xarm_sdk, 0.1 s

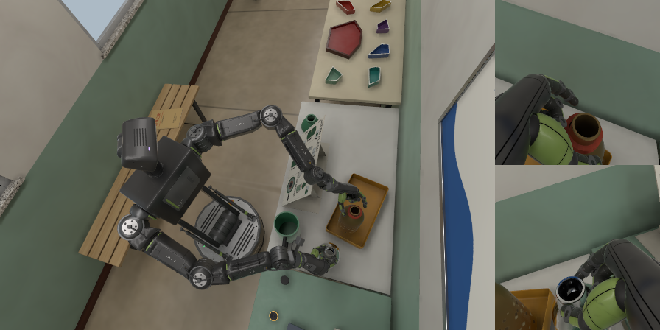R 699 99 233, 19 72 -67, 96 -27 -1, 20, tips 15 22 124, 15 69 125, 6 45 63, -10 42 56, -22 42 51. L 713 307 240, 58 -45 -67, -62 -79 0, 49, tips 16 -2 124, 17 -90 125, 6 -43 71, -10 -40 61, -22 -40 56. Base. Camera 701 -77 1327, -40 28 -87, 83 52 -21
right.set_servo_cartesian([699.4, 99.2, 233.5, -179.5, -47.8, 74.2])
right.set_gripper_position(181)
right.move_thumb(15.2, 21.9, 124.2)
right.move_index(14.7, 69.4, 125.3)
right.move_middle(6.4, 45.2, 62.7)
right.move_ring(-9.9, 42.4, 56.1)
right.move_little(-21.7, 41.6, 50.9)
left.set_servo_cartesian([712.7, 307.3, 239.8, -179.9, -47.6, -38.0])
left.set_gripper_position(438)
left.move_thumb(15.7, -2.2, 124.1)
left.move_index(17.2, -90.0, 125.2)
left.move_middle(6.1, -43.3, 70.8)
left.move_ring(-10.1, -40.4, 61.2)
left.move_little(-21.8, -40.0, 55.5)
base.move(0.0, 0.0, 0.0)

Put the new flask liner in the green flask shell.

right.set_servo_cartesian([699.6, 99.3, 233.0, -179.6, -47.8, 74.3])
right.set_gripper_position(47)
right.move_thumb(16.8, 52.9, 114.2)
right.move_index(19.1, 40.1, 114.3)
right.move_middle(6.4, 44.8, 63.0)
right.move_ring(-10.2, 41.8, 56.2)
right.move_little(-21.4, 41.6, 50.8)
left.set_servo_cartesian([712.7, 307.3, 239.5, -179.9, -47.6, -38.0])
left.set_gripper_position(431)
left.move_thumb(15.0, -3.2, 124.0)
left.move_index(14.9, -89.8, 125.4)
left.move_middle(6.1, -43.3, 74.0)
left.move_ring(-10.1, -40.4, 63.2)
left.move_little(-20.9, -39.0, 59.5)
base.move(-0.1, 0.1, 0.0)
